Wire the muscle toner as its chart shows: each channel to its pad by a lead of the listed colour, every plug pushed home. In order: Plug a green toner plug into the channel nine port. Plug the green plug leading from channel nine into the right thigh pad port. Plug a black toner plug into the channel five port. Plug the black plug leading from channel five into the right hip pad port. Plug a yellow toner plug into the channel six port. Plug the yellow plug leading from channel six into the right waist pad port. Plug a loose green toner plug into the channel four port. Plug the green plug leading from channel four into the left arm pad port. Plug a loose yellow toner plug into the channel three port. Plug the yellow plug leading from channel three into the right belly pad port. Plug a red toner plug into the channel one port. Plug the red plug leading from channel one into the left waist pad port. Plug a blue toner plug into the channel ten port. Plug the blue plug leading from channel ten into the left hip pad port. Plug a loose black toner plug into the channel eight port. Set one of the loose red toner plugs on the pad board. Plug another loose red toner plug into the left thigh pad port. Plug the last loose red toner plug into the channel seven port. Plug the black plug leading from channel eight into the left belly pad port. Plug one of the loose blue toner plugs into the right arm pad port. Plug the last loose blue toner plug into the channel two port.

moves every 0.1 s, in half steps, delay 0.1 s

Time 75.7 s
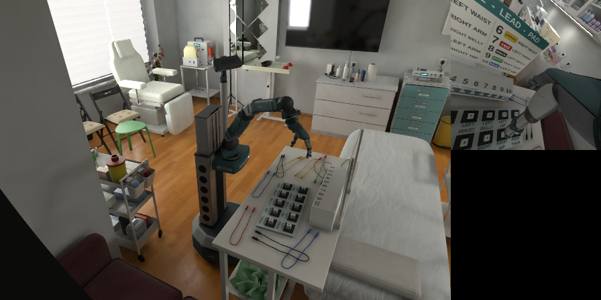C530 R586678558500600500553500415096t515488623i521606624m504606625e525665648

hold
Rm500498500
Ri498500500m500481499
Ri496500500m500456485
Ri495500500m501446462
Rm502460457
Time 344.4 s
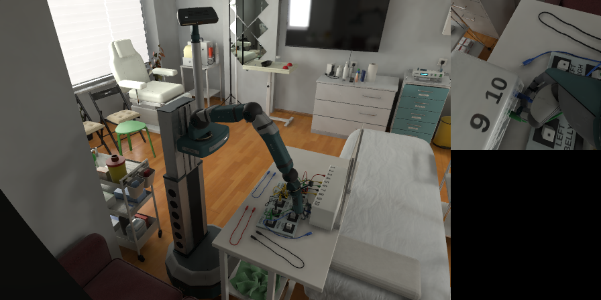C530 R598755532568569525462562432001t519535606i520557608m506545563e527632571

R495500501t499503499i500494497
hold
Rt499503499i501495497
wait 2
R498500503t500501499i501498499
R499500502t500501500i500500501
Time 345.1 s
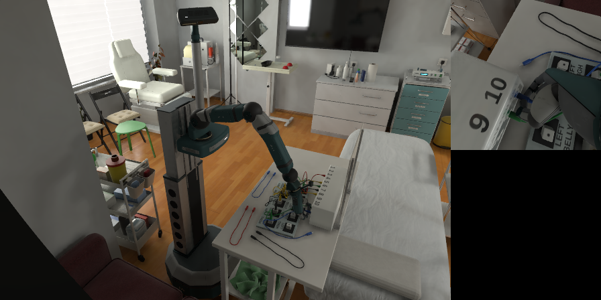C530 R598755532567569526462562432002t519534606i519557608m506545563e527632571

R497498498t500498500i500502500
R492494498500502500500t500495500i499504499
R478480499t500494501i499506499m500499503
R463460497500504500500t499497500m500499507
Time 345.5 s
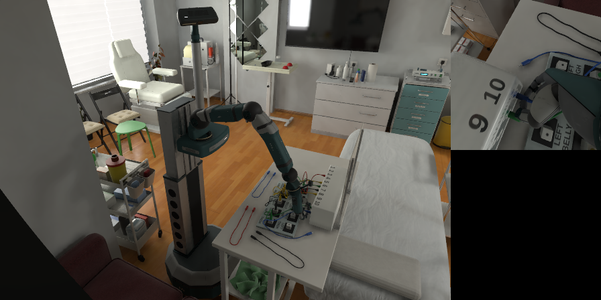C530 R596753532568569525461562432008t519530607i518562608m506545563e526630571

R460428497500504500500m500498507
R467406497499500502500m500500507
R481412484488482500500m500500505
R496434467475464499500
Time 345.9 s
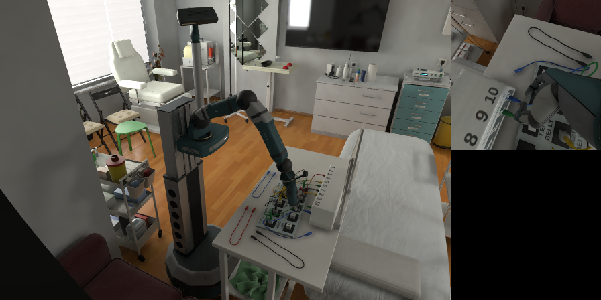C530 R589736530567570525464560429010t518529606i517565608m506543572e518615573

R499466453465452500500i500499500
R499488446460446502500
R497498445453444505500m500500501
R497500445452444507500
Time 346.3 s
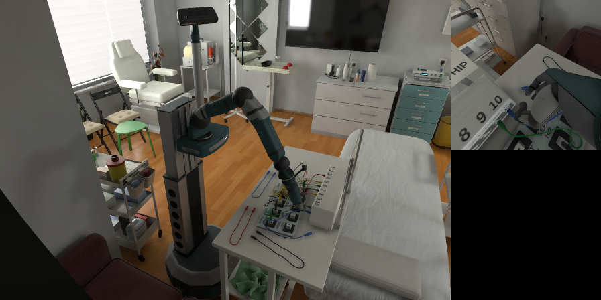C530 R589732520555579527495535407009t518529606i518564608m507543574e515614570

R496510444448446509500
R495528449450452510500
R496564463464466509500
R497598477478482506500
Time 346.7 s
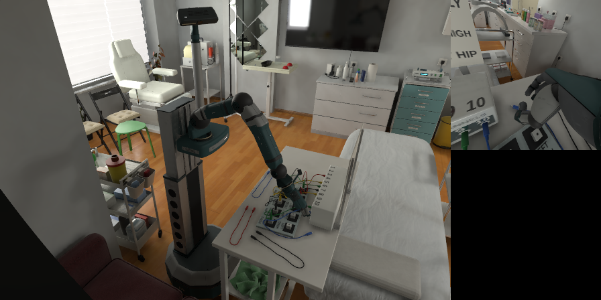C530 R587739509541590515527504404009t518529606i518564608m507543574e516622564

R498604492490492501500
R498590499
R497570501
R498550499
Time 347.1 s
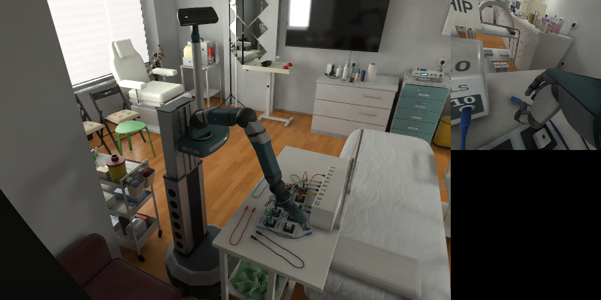C530 R587758508540591513531500405009t518529606i518564608m507543574e520638560

R498526499
hold
hold
hold
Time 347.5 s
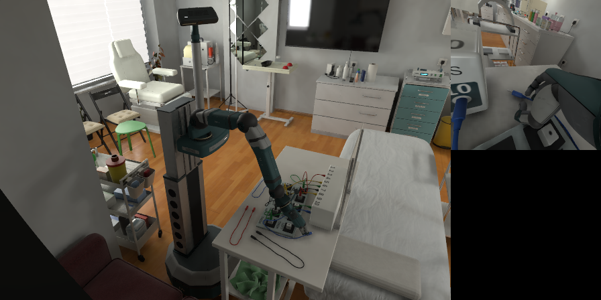C530 R587762508540591513530500405009t518529606i518564608m507543574e520641559

hold
R522510490
R541520482500498500500
R534530485
R516532493t500505500i501496500
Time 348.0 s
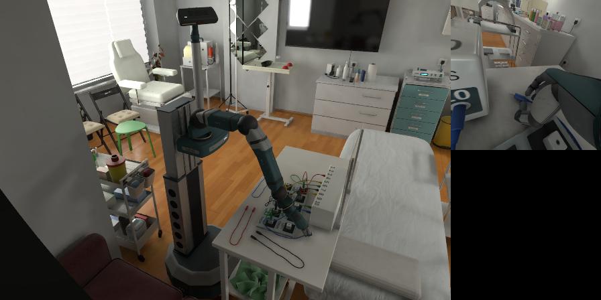C530 R592765506540591513531500405009t518529606i518564608m507543574e522648559

R504520498t500502499i501497499m500500499
R500506500500500500500t499504500i500497500m499500500
Rt499500500i500499500
Rt500502499i500497499m500500498
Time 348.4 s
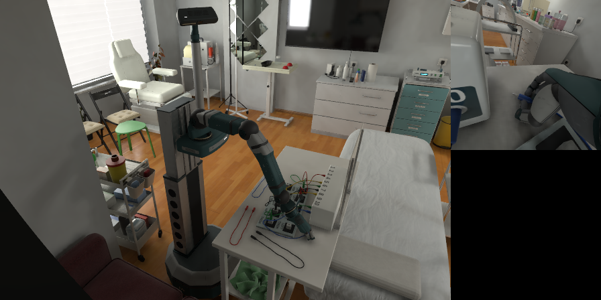C530 R594768505540591513531500405004t518533606i518561607m506543574e522650559

Rt500504498i501495498m501500497
R499506502501502498500t500505498m501500497
R499504502505514484500i500496499m500500497
R496504502507526467500m500500497
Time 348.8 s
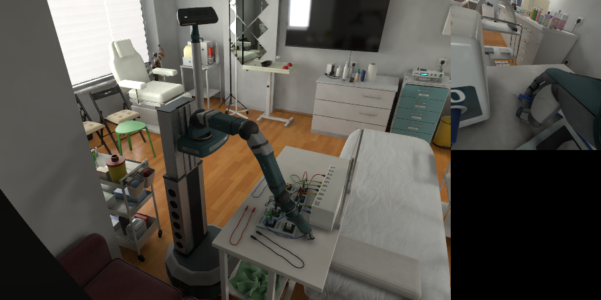C530 R594768505542590513530500405001t518535605i519558606m507543571e522651559

R496506502509532457500m500500497
R498506503508530454500t500502500
R499506502505520468500t500501500i500499500m500500501
Rt500499500i500501500m500500502
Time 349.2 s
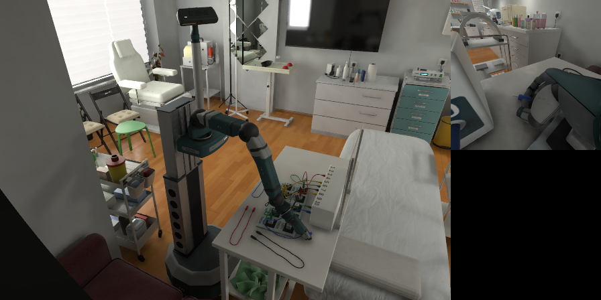C530 R594767505569573506509500400001t518535605i519558607m507543567e522655559

Rt500498500i500502500
hold
hold
Rt500500501i500501501m499500506
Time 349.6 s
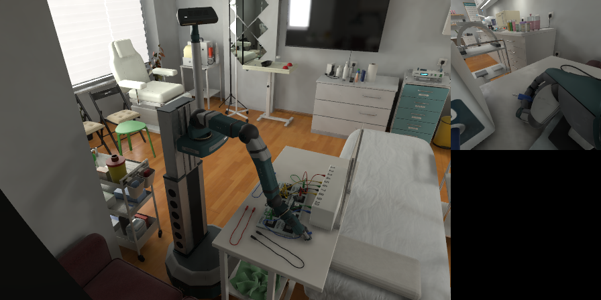C530 R594767505570571505508500400002t518533605i519559606m507543568e522655559

Rt500502500i500499500m500500505
Rt500504499i500497499m500501500
Rt500505499i500495499m500500497
Rm500500497
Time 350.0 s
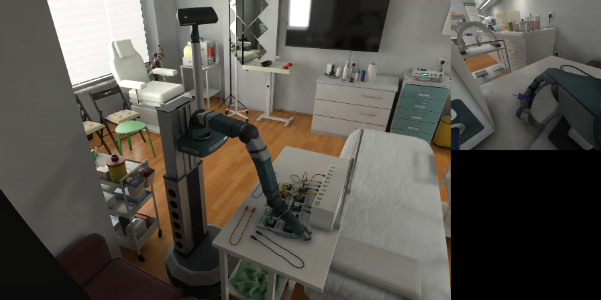C530 R594767505570571505508500400001t518535605i518559606m507543570e522655559

Rt500504499m500500497
R501502503t500505498m500500497
R501488503i501496498m500500497
R501472503i501495498m500501497
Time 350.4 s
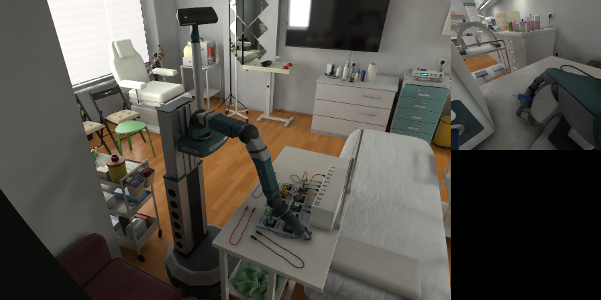C530 R594767505570571505508500400000t518536605i518558607m507543566e522654559

R502460501t500504499i500496499
R502460501t500502500i500498500m500501499
R500474500t500501500m500500501
Rm500500502
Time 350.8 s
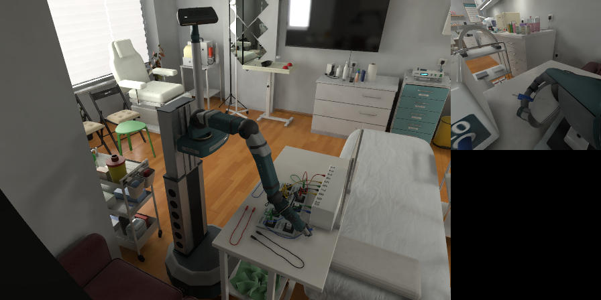C530 R594759505571571505508500400001t517535606i518559608m507544563e522647559

Rm500500502
Rm500500502
hold
hold
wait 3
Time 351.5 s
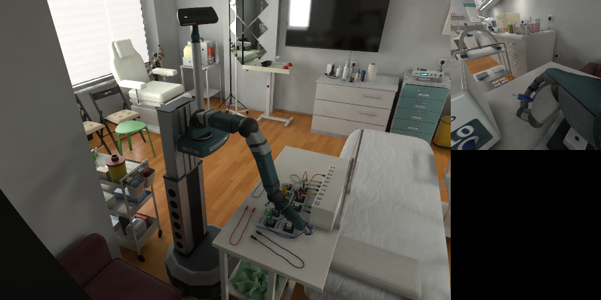C530 R594759505570571505508500400001t517535606i518559608m507544566e522647559

hold
R498496503499498502500
R486478508490492506500t501504498i501496498
R473456514479484513500t501506497i501495497m500500499
R457434521466476522500i501494497m500501498
R451420529456470528500t501507497i501493497m500501497
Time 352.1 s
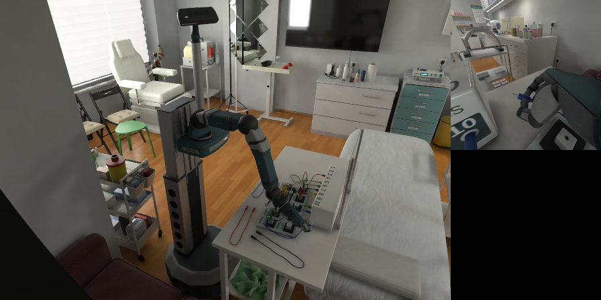C530 R590753507565576503516490402001t518536606i518558607m507544566e519637560

R455426534452466530500t501508496i502492496
R465442535450464534500t501509496i502491496
R481464533449462533500t501510495i502490495
R493482533449462533500t501512494i501489494
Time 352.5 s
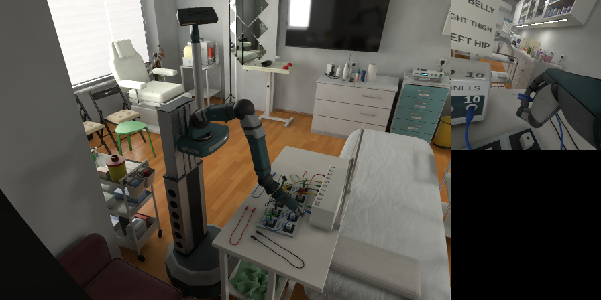C530 R580739513547587487544464418000t518536606i519557608m507545563e516622564

R500494532449464533500i501489493
R503500530448464530500t501508496i501492496m500500499
R503504530448466530500t501505498i501496498
R505506531447466532500i501495497
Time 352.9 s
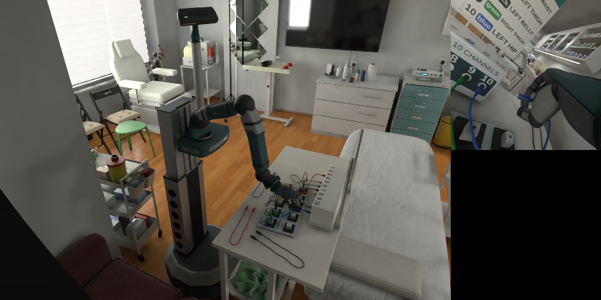C530 R579738518533587463573452451000t517536606i518557608m507545563e518622567

R503506530445468531500i501495497
R502504532443468530500i501494497
R501504531443470530500t501507496i502493496
R501506531443470530500t501505497i501495497
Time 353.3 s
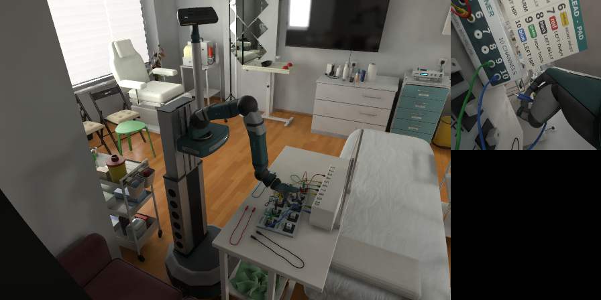C530 R579738524526573436590458490001t518536606i518558608m507545562e522624570

R502508529444474528500
R503512527446476524500t500506498
R500526521459482518500t500505498
R499544513475490511500
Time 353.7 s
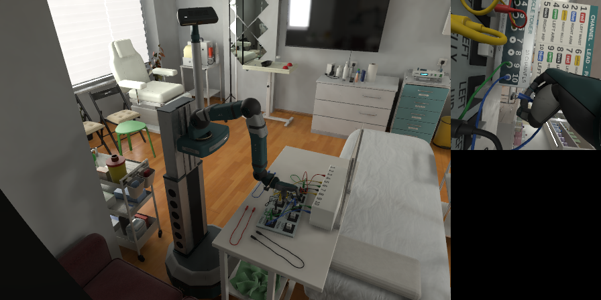C530 R580740529528548417596479521001t518536606i518558607m507545562e526631572

R501548505488496505500
R501540503
R499522502500500500500
hold
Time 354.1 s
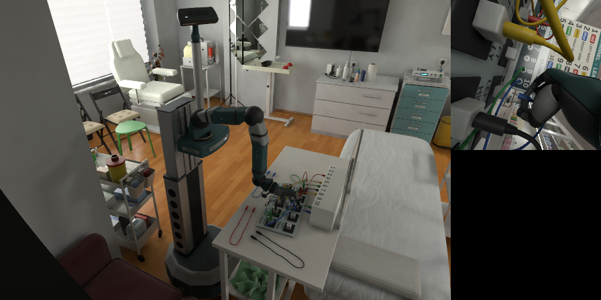C530 R580748530530542414595484525001t518536606i518558607m507545562e529639571

hold
R499502497
R499506495
R498508496
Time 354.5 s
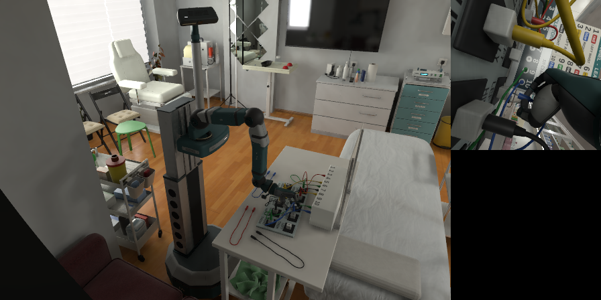C530 R580749529529543414596484525001t518536606i518558607m507545562e529640571

R498506499
R500506500500500500500
R500506500
R500506500
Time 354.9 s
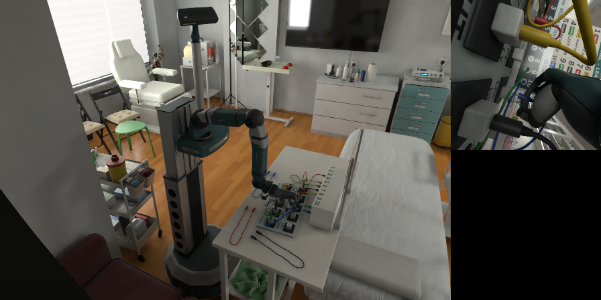C530 R580751529529542414596484525001t518536606i518558607m507545562e529641570

R500506500
R500510500498498503500t500506497i501494497
R502512501496498507500t501507497i501493497
R502508501497498505500t502508496i502492496
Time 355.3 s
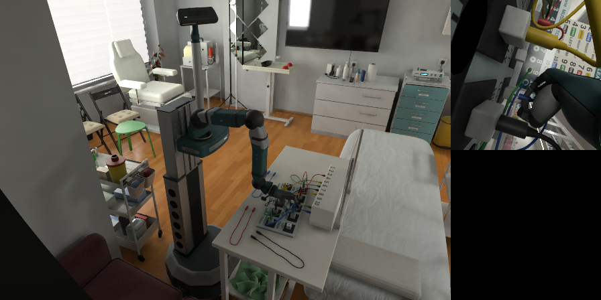C530 R580752529529542414596486526000t517536605i518558607m507545562e529642570

Rt502509496i502491495
Rt502511495i502490494
Ri502489494
R500504500t503514493i502487493
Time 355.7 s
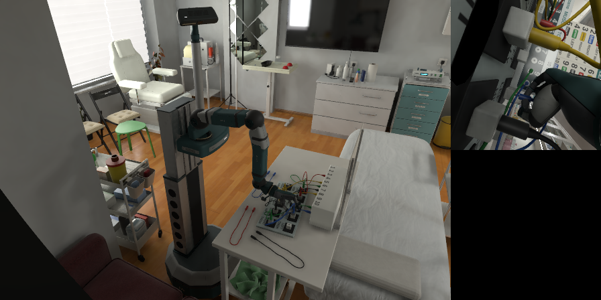C530 R580752529529542414596487526000t516537605i520558607m507545562e529642570

R498510499t504517490i503484490
R497518498i501483489
R496524500t504518489
R496526500
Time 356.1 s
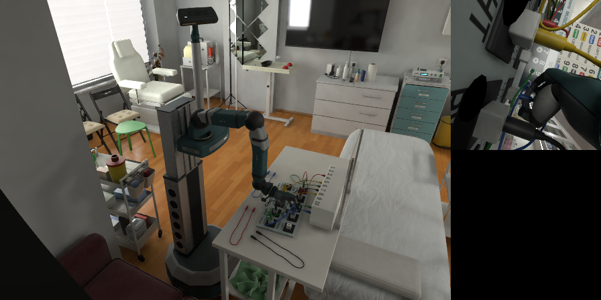C530 R580754529529541414596487526000t515538605i519558607m507545562e529644570

R496522500
R497514501499500502500
hold
hold
R497506501t505513493i503486493
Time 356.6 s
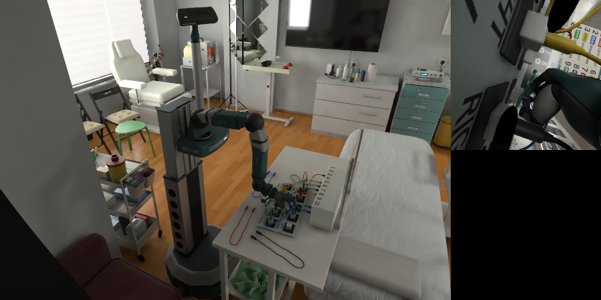C530 R579755529529541414596487526000t514538605i519558607m507545562e530646570

R500498500500500500500t504510495i502489495
R500496500t504508496i502491496
R498494499t503506497i501493497
R498494499t503504498i501495498
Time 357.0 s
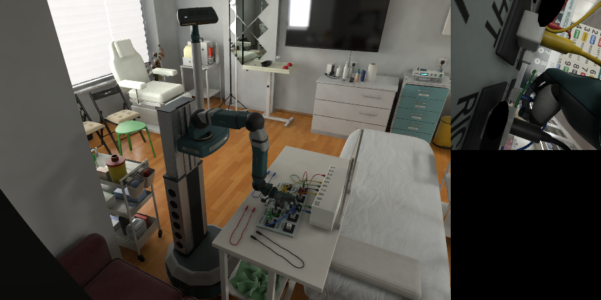C530 R580755529529542414596487526000t516537605i519558607m507545562e529645570

R501494498t502502500i500497499
R500494500t501503499m500500501
hold
Ri501496498
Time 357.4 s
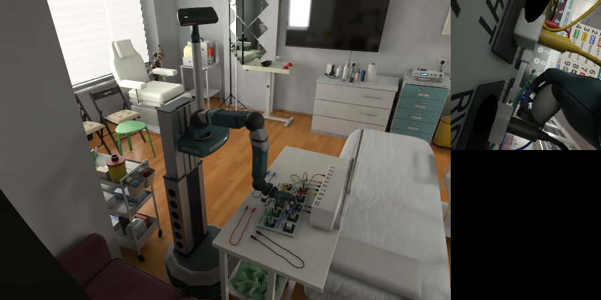C530 R579754529529541414596487526001t518535606i518558608m507545563e529644570

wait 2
R500500500t501508496i501493496m500500501
R500502500
Rt500502499i500498499
R500496500503500502500t500498500i500501500m500500499
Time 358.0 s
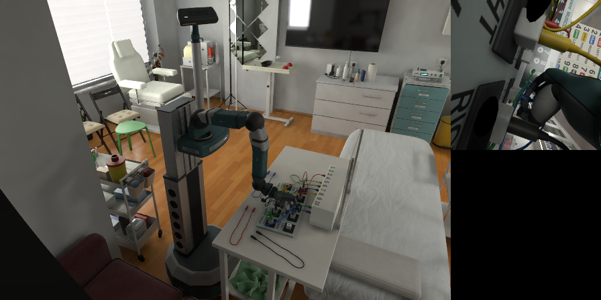C530 R580754529529541414596487526001t518536606i519558608m507545564e529644570

R502494501514502513500t500496501i500504500
R503494502525502521500t500494501i500505500
R502496504525504524500t500494502i499506500m500499505
R502496501523504520500t500498500i499503500
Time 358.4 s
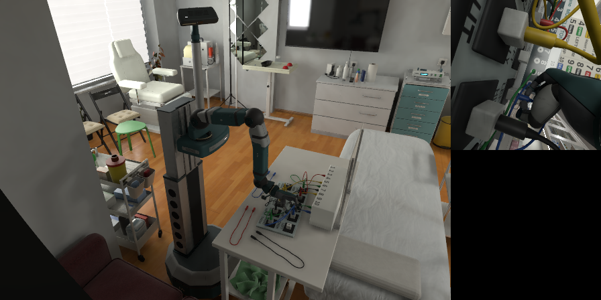C530 R580753529523553419597494524008t518530607i518562608m507545563e528635571

R502498501514502513500t500500499m500500506
R502498501506500506500m500500506
hold
R500500500m500499504
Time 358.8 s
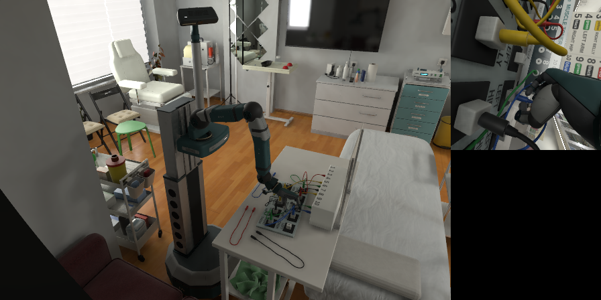C530 R580753530518562423597500523010t518529606i518564608m507544572e527632572

Rm500500502
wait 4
R499498502
R499494506
R495478520500498500500
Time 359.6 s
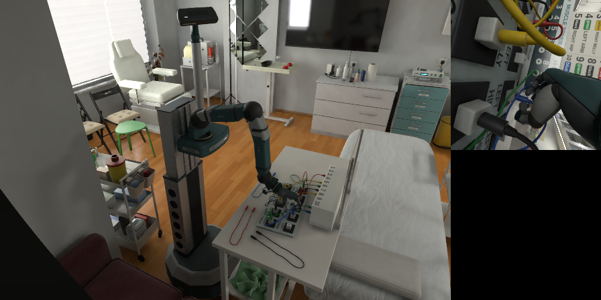C530 R580753530518562423597500523009t518529606i518564608m507544574e527632572

R491458532500496500500
R492430534500496500500
R491410527
R485414505509506496500
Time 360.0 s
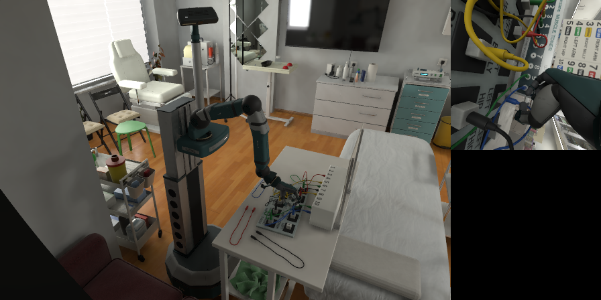C530 R578742537520562424597500525009t518529606i518564608m507544574e523618578

R475432483519518491500
R462462462532534484500
R450486450543546479500
R443498446546550473500
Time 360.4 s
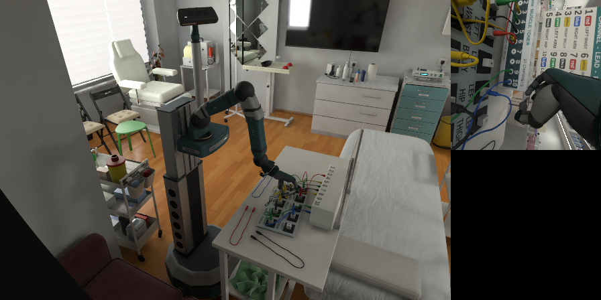C530 R572730533514573433599488507009t518529606i518564608m507544574e515608576

R441500447544552472500
R440502449544552472500
R438502452542552471500
R437502454539554469500
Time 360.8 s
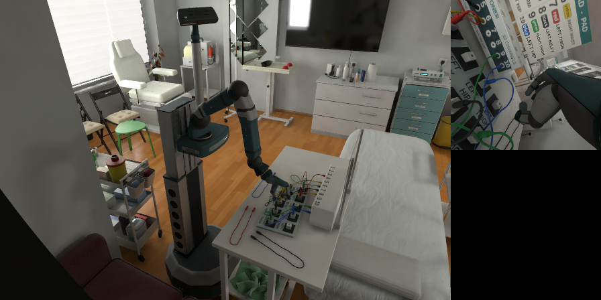C530 R559731523510590457589473463009t518529606i518564608m507544574e507606570

R436502456539554469500
R434502459537554468500
R433500461536554466500
R433502463535554465500
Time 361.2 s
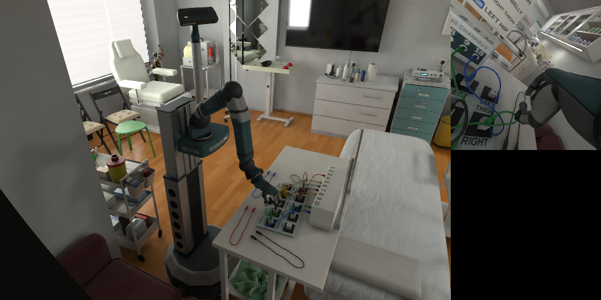C530 R546732515519596478559471425009t518529606i518564608m507544574e500605564

R432502465532554465500
R430504469532554465500
R431506471530556464500
R430516473528556463500
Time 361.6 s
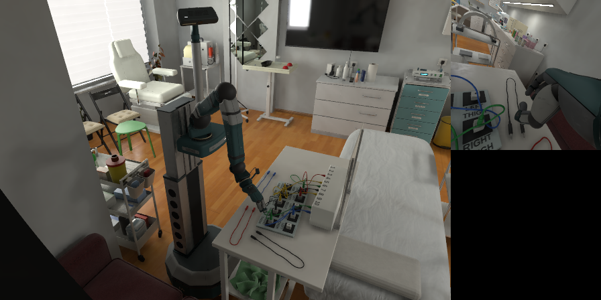C530 R533732509538592490517482403009t518529606i518564608m507544574e493605559

R432534477526554464500
R452568483518540473500
R471598490511522485500
R485602494503510495500
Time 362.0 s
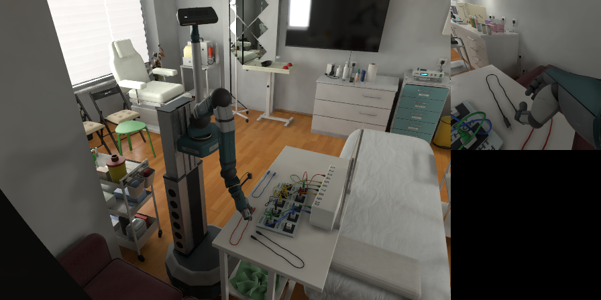C530 R523743505555583489481499402009t518529606i518564608m507544574e491617549

R492590498
R496568500
R497546501500500500500
R498524499
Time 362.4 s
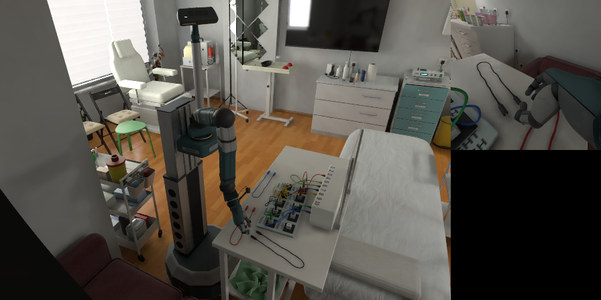C530 R522760505556582488479500402009t518529606i518564608m507544574e494632543

hold
hold
hold
hold
R519508483498504492500
